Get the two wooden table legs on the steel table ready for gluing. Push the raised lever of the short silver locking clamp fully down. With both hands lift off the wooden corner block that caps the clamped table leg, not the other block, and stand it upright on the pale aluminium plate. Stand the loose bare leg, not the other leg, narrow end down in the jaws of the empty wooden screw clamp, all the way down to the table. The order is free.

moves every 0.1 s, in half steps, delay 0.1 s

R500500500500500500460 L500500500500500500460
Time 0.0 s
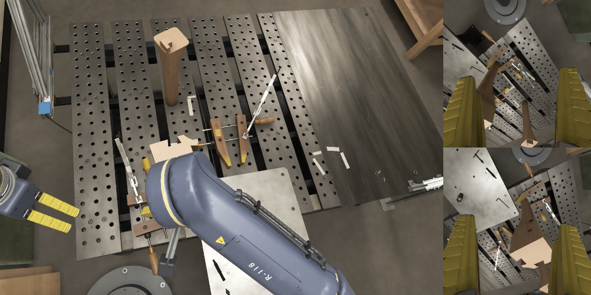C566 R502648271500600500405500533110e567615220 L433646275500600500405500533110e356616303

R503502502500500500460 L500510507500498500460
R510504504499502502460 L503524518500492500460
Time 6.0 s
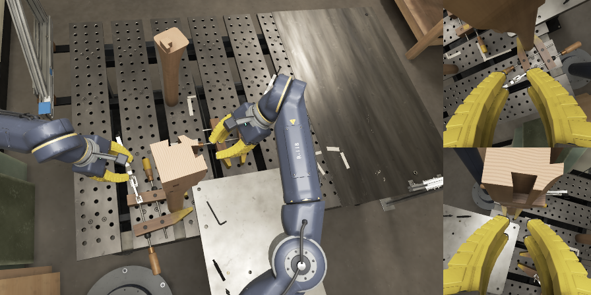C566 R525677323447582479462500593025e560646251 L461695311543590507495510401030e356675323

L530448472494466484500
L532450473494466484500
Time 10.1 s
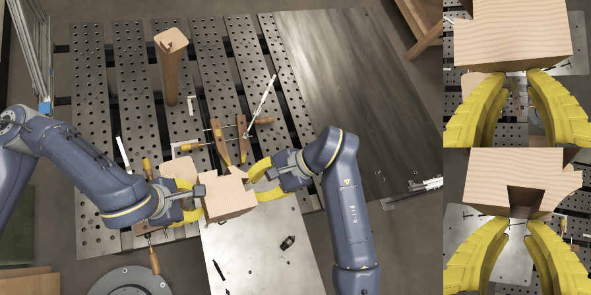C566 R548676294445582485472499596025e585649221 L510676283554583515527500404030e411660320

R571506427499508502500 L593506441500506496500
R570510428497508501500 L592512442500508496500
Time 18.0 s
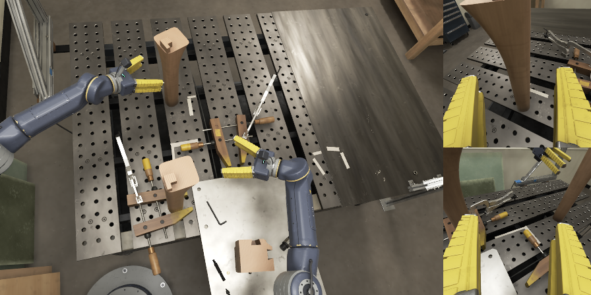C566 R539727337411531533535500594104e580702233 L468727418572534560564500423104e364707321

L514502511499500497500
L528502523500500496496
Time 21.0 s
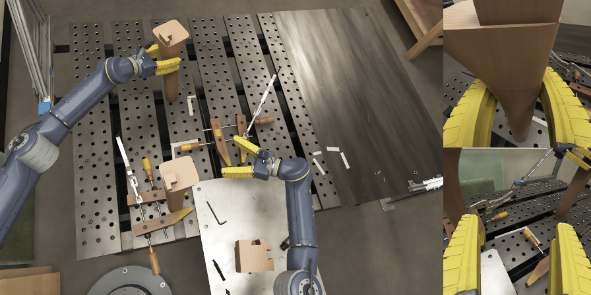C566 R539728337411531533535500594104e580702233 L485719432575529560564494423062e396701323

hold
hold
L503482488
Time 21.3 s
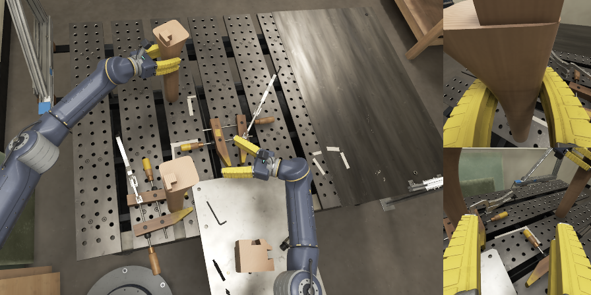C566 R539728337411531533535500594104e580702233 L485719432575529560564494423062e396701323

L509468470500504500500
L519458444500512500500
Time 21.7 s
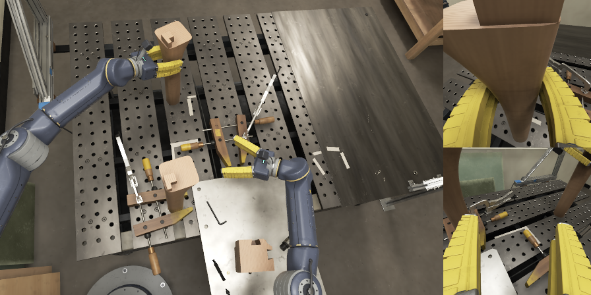C566 R539728337411531533535500594104e580702233 L488713424578530555560493420062e390700324

L527484413501538498500
L528494416500540500500
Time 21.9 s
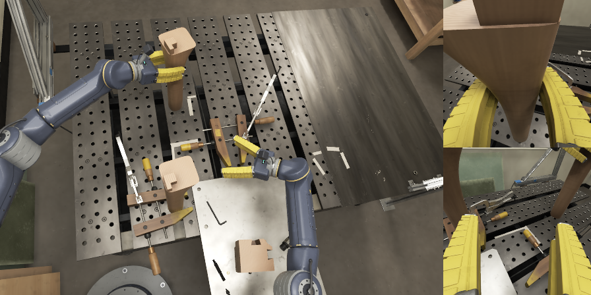C566 R539727337411531533535500594104e580702233 L491711415584530546549494413062e385700324

L527494417500540500500
L528494418501542498500
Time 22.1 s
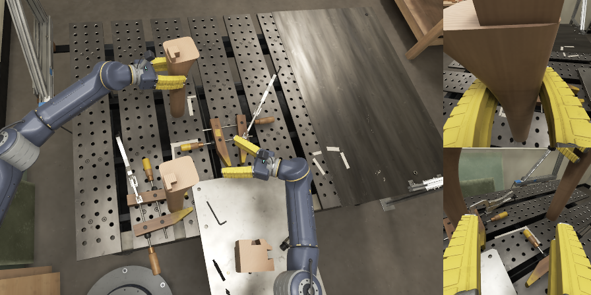C566 R539728337411531533535500594104e580702233 L494711408588530537540494409062e383702324

L528494418499542497500
L527496420498542499500
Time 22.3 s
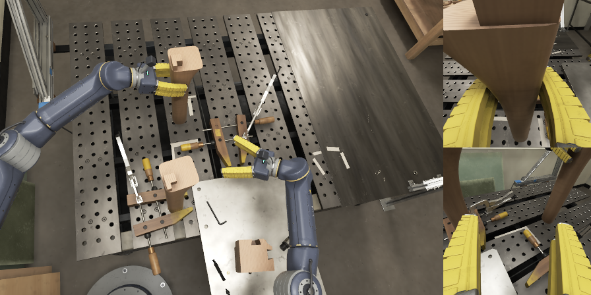C566 R539727337411531533535500594104e580702233 L496711400592530523526494404062e383703323

L527496420500542500500
L526494422501540498500
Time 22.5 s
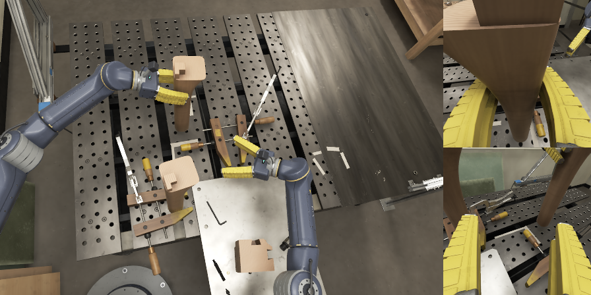C566 R539727337411531533535500594104e580702233 L500711389595531506508493401062e385704323

L527494420499540497500
L526496419498542499500
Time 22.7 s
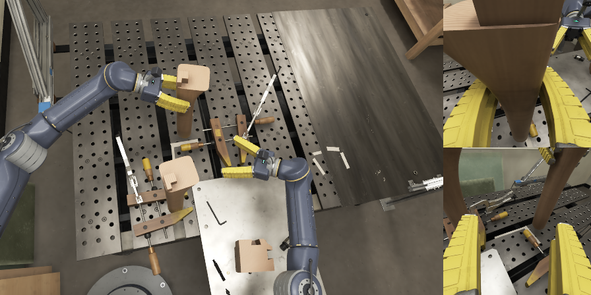C566 R539728337411531533535500594104e580702233 L503711381595530492494494400062e387704323

L527496420498542499500
L526494419500540500500
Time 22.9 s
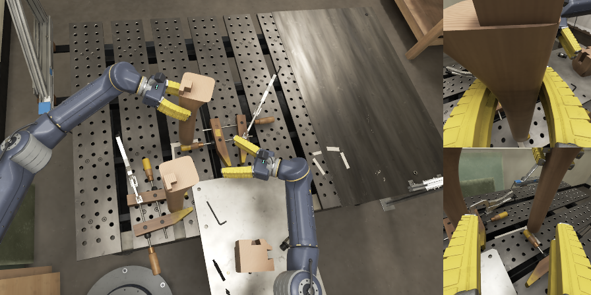C566 R539727337411531533535500594104e580702233 L505711374593530481483493402062e391703323

L527494417500540500500
L527494417498540499500
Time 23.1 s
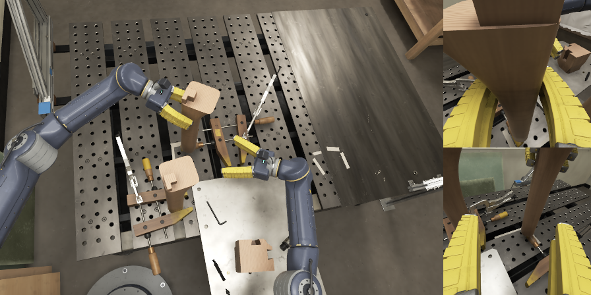C566 R539727337411531533535500594104e580702233 L508711364589531465465493406062e395702323

L527502417498540499500
L523528431498534499500
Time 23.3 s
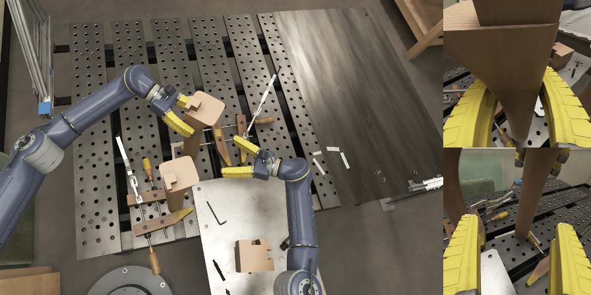C566 R539728337411531533535500594104e580702233 L511711355583531453452493412062e400700322

L516556449500526500500
L509568470498516499500
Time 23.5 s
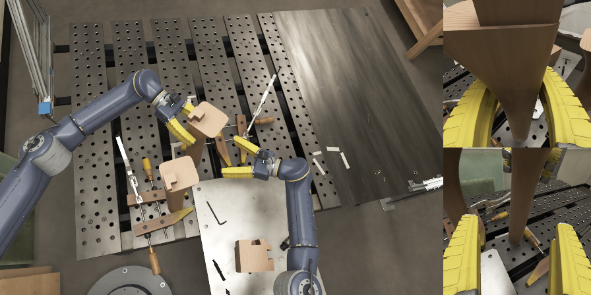C566 R539727337411531533535500594104e580702233 L513715349577531444443493418062e406700321

L503558488
L499540497
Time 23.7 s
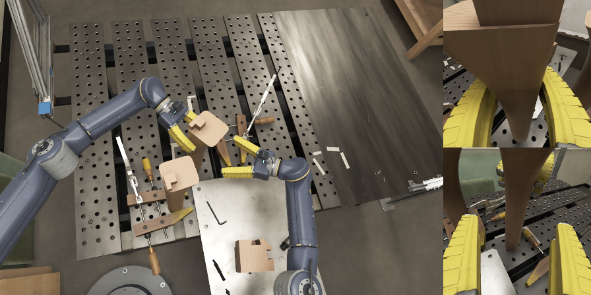C566 R539728337411531533535500594104e580702233 L514721346574530440439493421062e410703320

L499524502
L499508502
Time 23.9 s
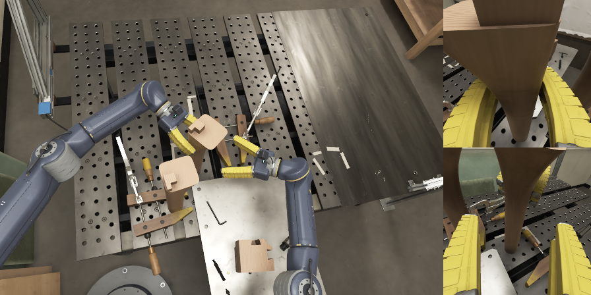C566 R539728337411531533535500594104e580702233 L514727346574530440439492421062e411705319

hold
hold
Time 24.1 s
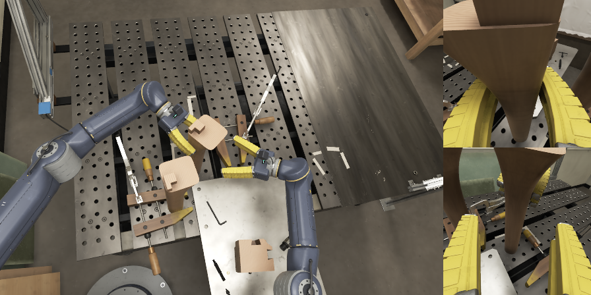C566 R539727337411531533535500594104e580702233 L514727346574530440439492421062e412705318

L500506500500500500536
hold
hold
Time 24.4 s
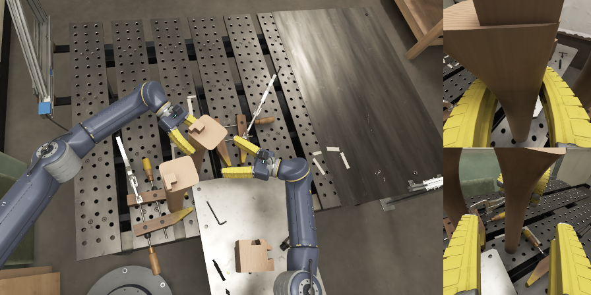C566 R539727337411531533535500594104e580702233 L514727346574530440439493421062e412705318

hold
hold
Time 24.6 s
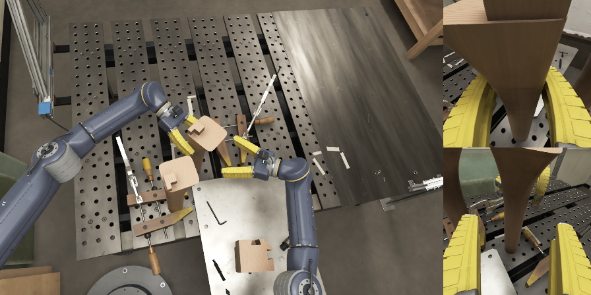C566 R539727337411531533535500594104e580702233 L514728346574530440439493421071e412705318

hold
hold
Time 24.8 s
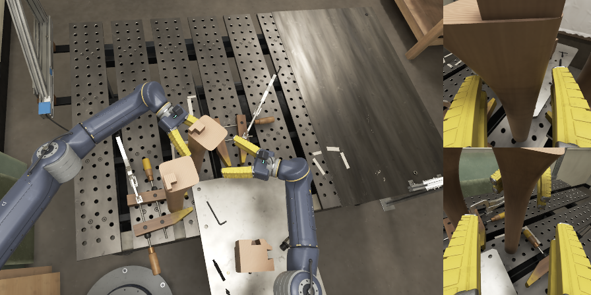C566 R539727337411531533535500594104e580702233 L514728346574530440439493421098e412706318

hold
L497500501500498500506
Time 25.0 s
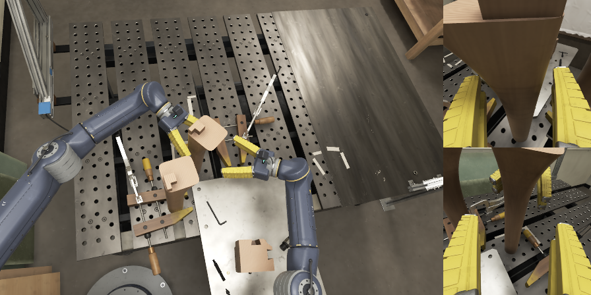C566 R539727337411531533535500594104e580702233 L514728346574530440439493421099e412706318

L486500510
L473500520500496500500
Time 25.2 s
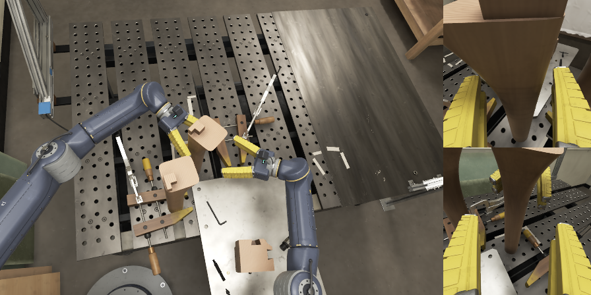C566 R539727337411531533535500594104e580702233 L514728346574530440439492421099e411706318

L457498534500494500500
L444498540500492500500
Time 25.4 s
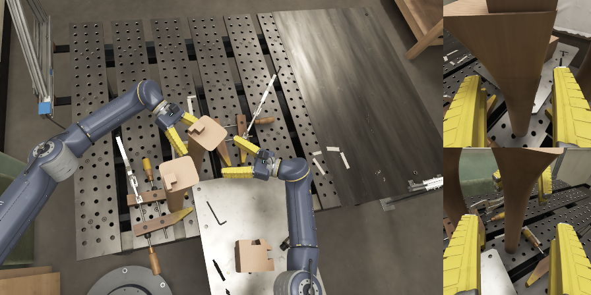C566 R539727337411531533535500594104e580702233 L510728349575530442441492420099e409706319

L426492538500486500500
L414488530500482500500
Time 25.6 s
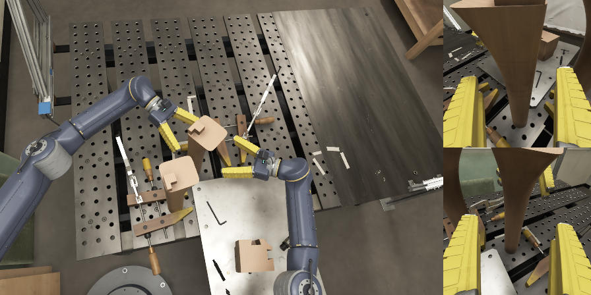C566 R539727337411531533535500594104e580702233 L504728353577530444444493418105e404706320

L401484525500480500500
L400482519500478500500
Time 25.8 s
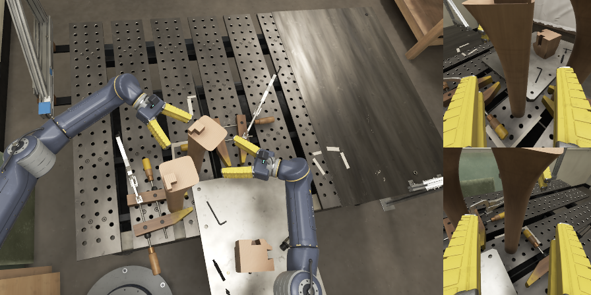C566 R539727337411531533535500594104e580702233 L494726356581530450450493414105e392708322

L404482517500478500500
L411482517501480498500
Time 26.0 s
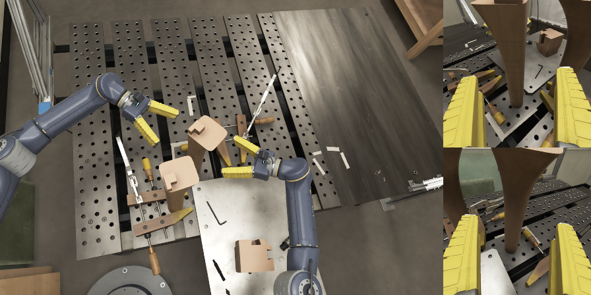C566 R539727337411531533535500594104e580702233 L484724358585531457457493410105e377710321

L433486512499486497500
L455492507498490499500
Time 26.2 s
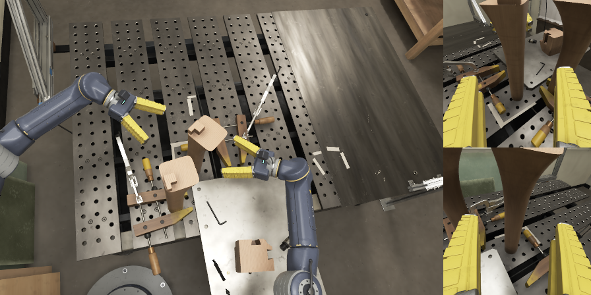C566 R539727337411531533535500594104e580702233 L477723360587531462463493407105e365711320

L478496505
L492498502
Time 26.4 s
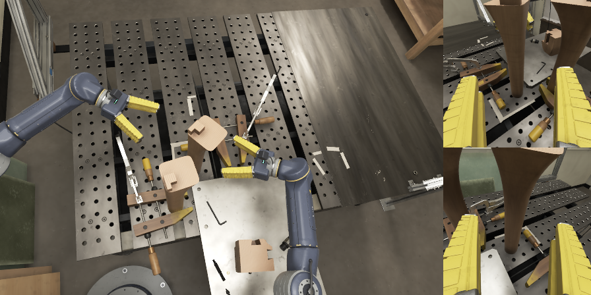C566 R539727337411531533535500594104e580702233 L471722361589530466467493406105e359712319

hold
hold
R486500503501504503500
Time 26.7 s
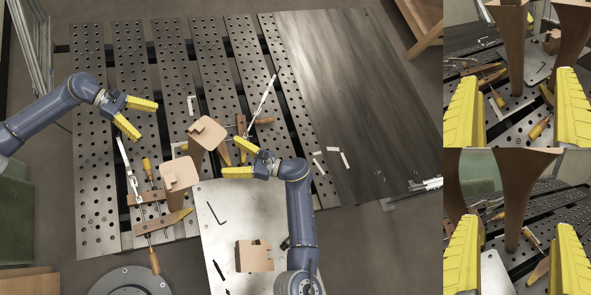C566 R539727337411531533535500594104e580702233 L470722361589530466467493406105e358712318

R467500507500508504500
R446502510500512504500
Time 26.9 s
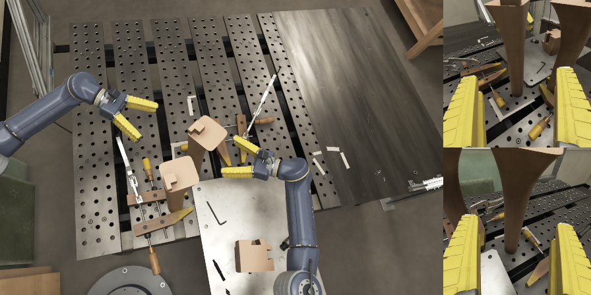C566 R538727338411530534536500593104e581702232 L470722361589530466467493406105e358712318

R431500515498514506496
R429502519498516506500
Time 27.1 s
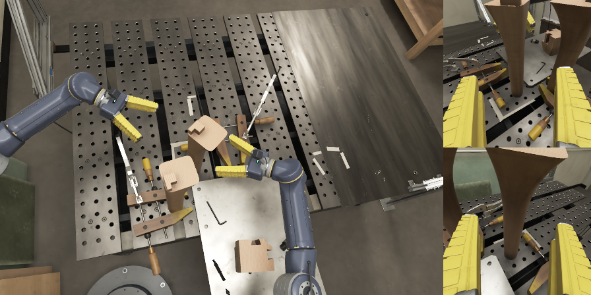C566 R533728339412529537539501592104e581704231 L470722361589530466467493406105e358712318

R434500522498516506500
R445500522498514506500
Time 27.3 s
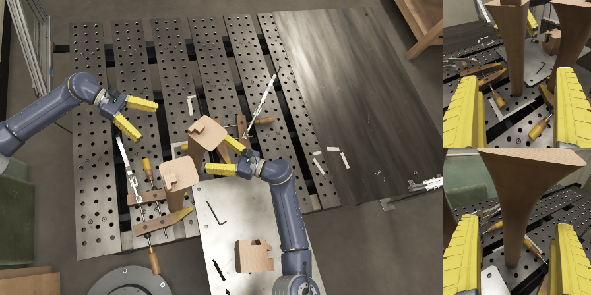C566 R527728340413528540543502590104e581707230 L470722361589530466467493406105e358712318

R454500523498512506500
R462502523500510504500
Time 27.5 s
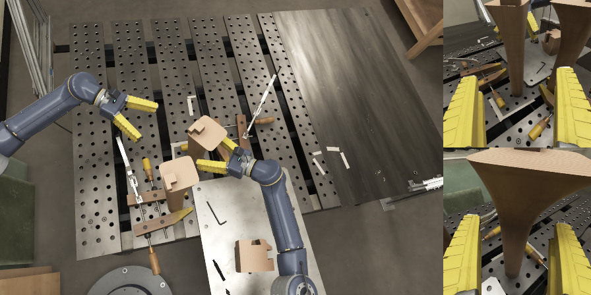C566 R520728343415527545548504588100e580709230 L470722361589530466467493406105e358712318

R469500518501508503500
R484500511e496498507
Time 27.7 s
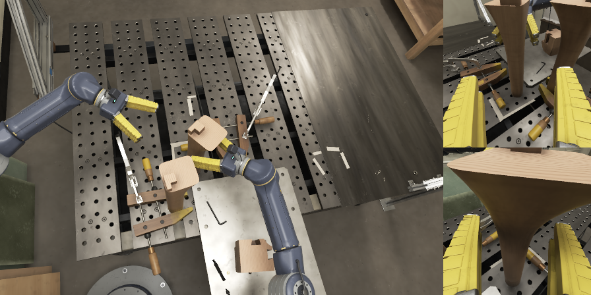C566 R515728346416525549552506585100e579710232 L470722361589530466467493406105e358712318

hold
hold
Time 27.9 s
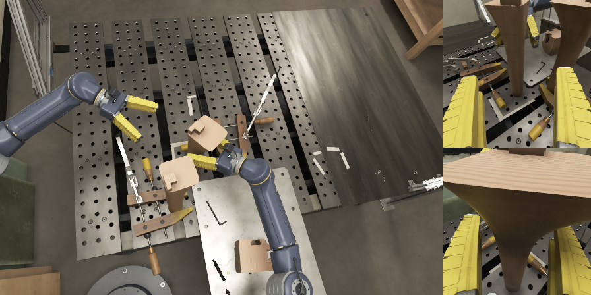C566 R512728347417524550553506584100e578710232 L470722361589530466467493406105e358712318

R500500500500500500460
R500500500500500500460
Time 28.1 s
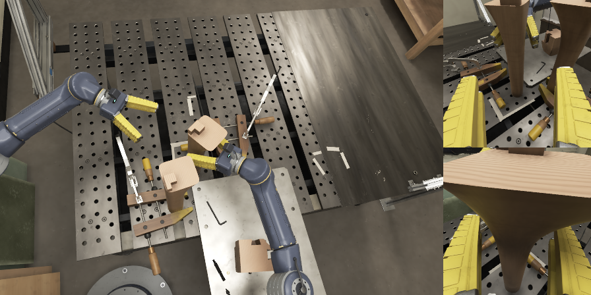C566 R512728347417524551553506584100e578710232 L470722361589530466467493406105e358712318

R500500500500500500460
R500500500500500500460
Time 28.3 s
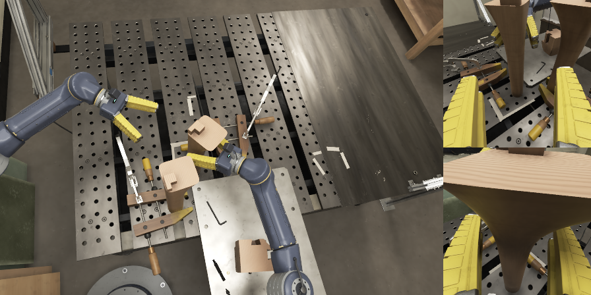C566 R512728347417524551553506584094e578710232 L470722361589530466467493406105e358712318

R500500500500500500460
R500500500500500500464
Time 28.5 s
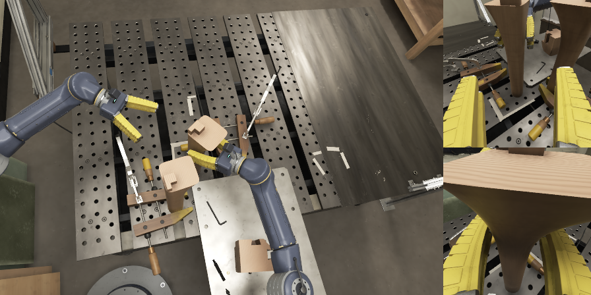C566 R512728347417524551553506584076e578710232 L470722361589530466467493406105e358712318

hold
hold
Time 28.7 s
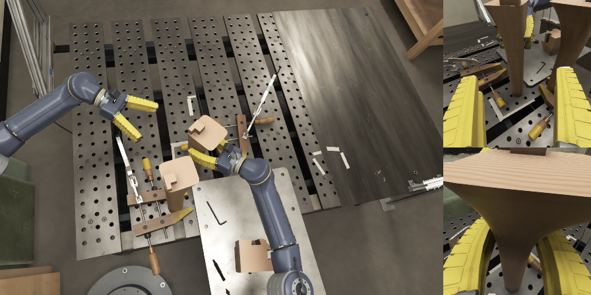C566 R512728347417524551553506584062e578710232 L470722361589530466467493406105e358712318

R500498500
R500490500
R500480500
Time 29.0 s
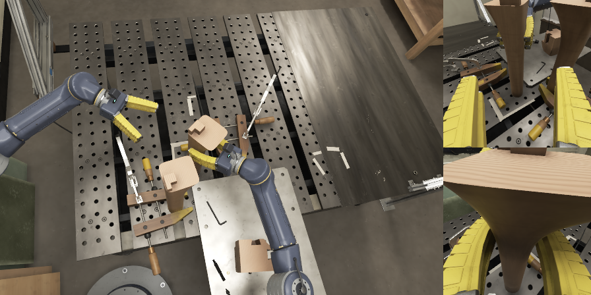C566 R512728347417524551553506584061e578710232 L470722361589530466467493406105e358712318

R500464500
R500456500
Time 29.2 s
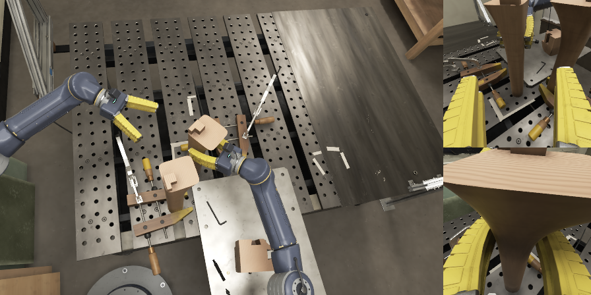C566 R512727347417525550553506584061e578709232 L470722361589530466467493406105e358712318

R502458501
R502466501502500501500
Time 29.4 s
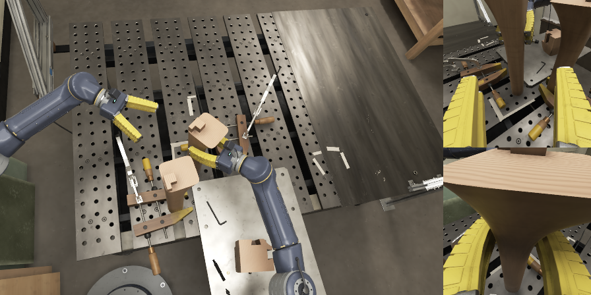C566 R512723347417525550553506584061e579707233 L470722361589530466467493406105e358712318

R501480498
hold
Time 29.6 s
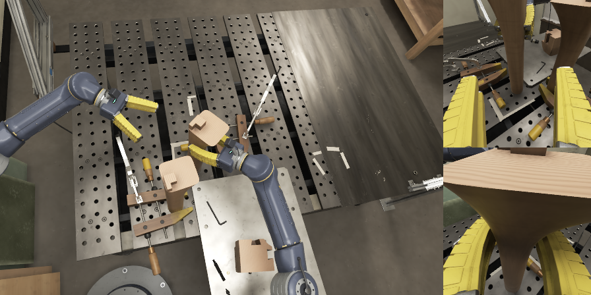C566 R513720347417525550553506584061e579705233 L470722361589530466467493406105e358712318

hold
hold
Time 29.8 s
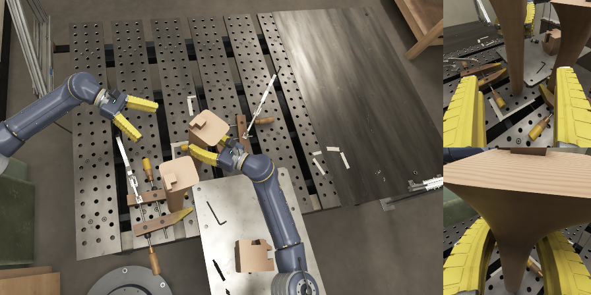C566 R513719347417524551553506584061e580705233 L470722361589530466467493406105e358712318

R507480507
R519464515500504500500
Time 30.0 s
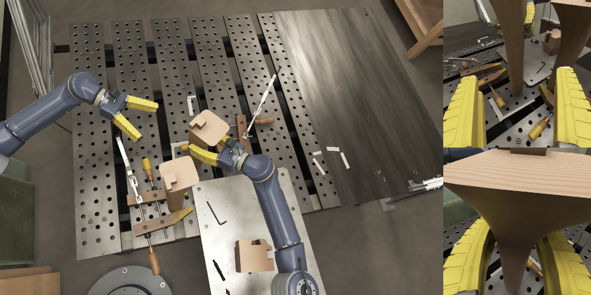C566 R513719347417524551553506584061e580705233 L470722361589530466467493406105e358712318

R542454531500514500500
R561460546500524500500
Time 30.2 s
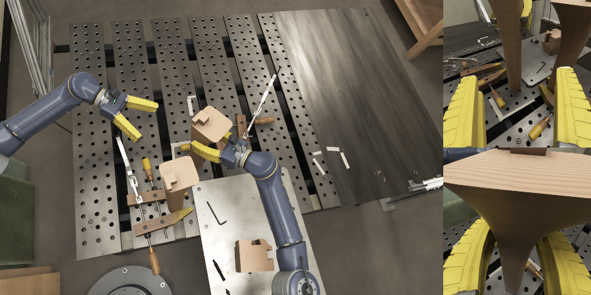C566 R515715349418524552555506583061e579703233 L470722361589530466467493406105e358712318

R573472556503534499500
R573488556503538499500
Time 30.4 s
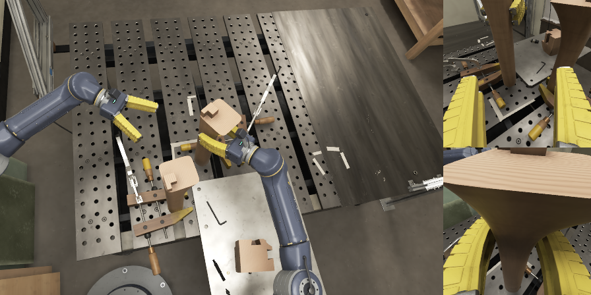C566 R521712353422525558561506579061e580700234 L470722361589530466467493406105e358712318

R574496555503540499500
R574496555500540500500
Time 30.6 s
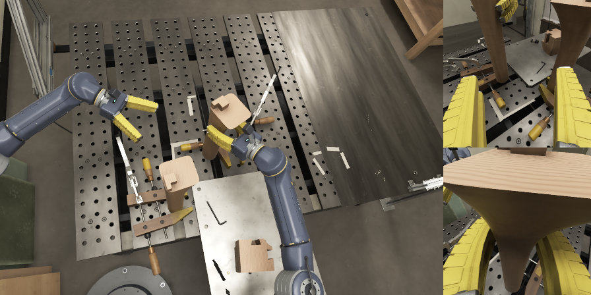C566 R528711360431524568571506570061e580699234 L470722361589530466467493406105e358712318

R574496555500542500500e501468506
R573496554500540500500
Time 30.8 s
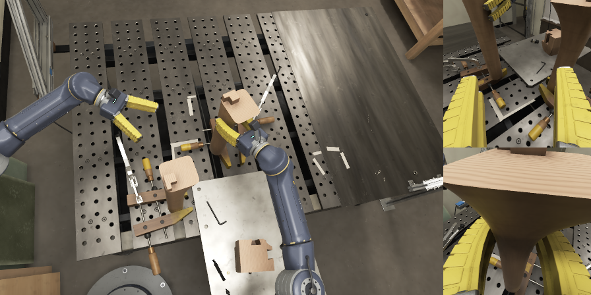C566 R538710367444524579582506556061e580698234 L470722361589530466467493406105e358712318

R572498551501540498500
R567502548501536498500
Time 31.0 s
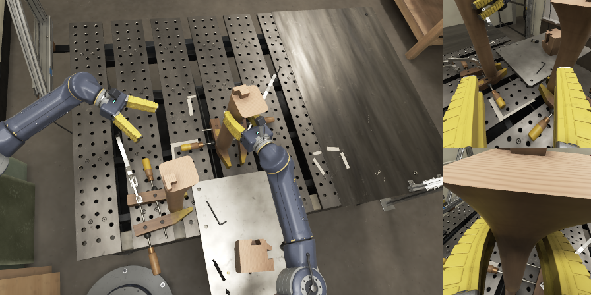C566 R546711373456524586589506544061e580694235 L470722361589530466467493406105e358712318

R548512533501526498500
R526522519500514500500
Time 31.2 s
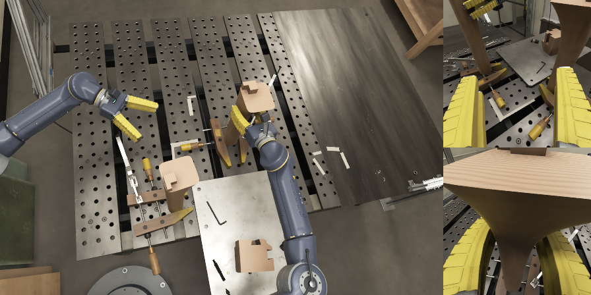C566 R552711378467524591594506533061e579691237 L470722361589530466467493406105e358712318

R510518506500506500500
hold
